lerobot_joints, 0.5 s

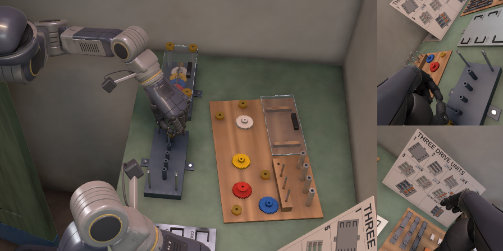R joints 43 84 -38 101 60 -115 34, 491 -240 305, 0 0 -100, 100 0 0, 96, tips 15 -12 123, 21 106 124, 4 106 125, -13 107 122, -28 104 102. L joints 87 57 -81 121 72 -70 -10, 414 230 90, 9 -7 -99, -80 59 -11, 0, tips 17 -36 107, 19 -53 109, 7 -43 70, -10 -41 62, -21 -40 56. Torso joints 545. Base. Camera 523 -634 1166, -5 64 -77, 100 9 1
{"right_j1.pos": 42.6, "right_j2.pos": 83.6, "right_j3.pos": -37.8, "right_j4.pos": 100.5, "right_j5.pos": 59.5, "right_j6.pos": -115.4, "right_j7.pos": 34.3, "right_grip.pos": 100, "right_thumb_x.pos": 14.9, "right_thumb_y.pos": -12.0, "right_thumb_z.pos": 123.1, "right_index_x.pos": 21.1, "right_index_y.pos": 105.6, "right_index_z.pos": 124.2, "right_middle_x.pos": 3.9, "right_middle_y.pos": 106.3, "right_middle_z.pos": 125.3, "right_ring_x.pos": -12.5, "right_ring_y.pos": 106.7, "right_ring_z.pos": 121.6, "right_little_x.pos": -28.2, "right_little_y.pos": 104.4, "right_little_z.pos": 102.2, "left_j1.pos": 86.6, "left_j2.pos": 57.1, "left_j3.pos": -81.3, "left_j4.pos": 120.9, "left_j5.pos": 71.7, "left_j6.pos": -70.0, "left_j7.pos": -10.1, "left_grip.pos": 0, "left_thumb_x.pos": 17.3, "left_thumb_y.pos": -36.2, "left_thumb_z.pos": 106.7, "left_index_x.pos": 18.9, "left_index_y.pos": -52.6, "left_index_z.pos": 108.5, "left_middle_x.pos": 6.6, "left_middle_y.pos": -43.3, "left_middle_z.pos": 70.2, "left_ring_x.pos": -9.9, "left_ring_y.pos": -41.0, "left_ring_z.pos": 62.3, "left_little_x.pos": -21.3, "left_little_y.pos": -40.1, "left_little_z.pos": 56.2, "t1.pos": 545.0, "forward.pos": 0.0, "left.pos": 0.0, "turn_left.pos": 0.0}

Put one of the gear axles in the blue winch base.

{"right_j1.pos": 42.6, "right_j2.pos": 83.6, "right_j3.pos": -37.8, "right_j4.pos": 100.5, "right_j5.pos": 59.5, "right_j6.pos": -115.4, "right_j7.pos": 34.3, "right_grip.pos": 100, "right_thumb_x.pos": 14.9, "right_thumb_y.pos": -12.0, "right_thumb_z.pos": 123.1, "right_index_x.pos": 21.1, "right_index_y.pos": 105.6, "right_index_z.pos": 124.2, "right_middle_x.pos": 3.9, "right_middle_y.pos": 106.3, "right_middle_z.pos": 125.3, "right_ring_x.pos": -12.6, "right_ring_y.pos": 106.7, "right_ring_z.pos": 121.6, "right_little_x.pos": -28.2, "right_little_y.pos": 104.3, "right_little_z.pos": 102.2, "left_j1.pos": 87.2, "left_j2.pos": 56.1, "left_j3.pos": -82.5, "left_j4.pos": 120.6, "left_j5.pos": 70.8, "left_j6.pos": -69.4, "left_j7.pos": -11.0, "left_grip.pos": 0, "left_thumb_x.pos": 17.6, "left_thumb_y.pos": -38.4, "left_thumb_z.pos": 105.8, "left_index_x.pos": 18.8, "left_index_y.pos": -50.5, "left_index_z.pos": 107.5, "left_middle_x.pos": 6.4, "left_middle_y.pos": -43.2, "left_middle_z.pos": 70.6, "left_ring_x.pos": -9.9, "left_ring_y.pos": -41.2, "left_ring_z.pos": 62.2, "left_little_x.pos": -21.0, "left_little_y.pos": -40.1, "left_little_z.pos": 56.1, "t1.pos": 545.0, "forward.pos": 0.0, "left.pos": -0.1, "turn_left.pos": 0.0}
